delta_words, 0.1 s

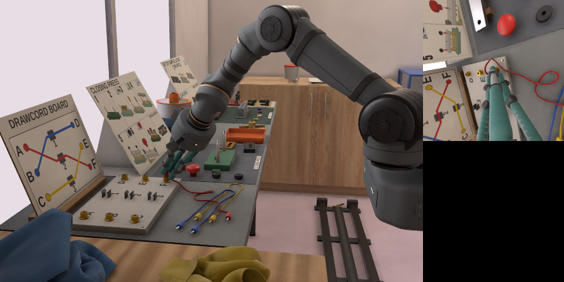R -116 407 1250, -42 79 45, 90 28 34, 15. Base. Camera 457, 0 25 97, 100 0 0

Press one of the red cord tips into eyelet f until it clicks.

R right 2 up 2 near 2 tipaway 0 close 15 B500500500
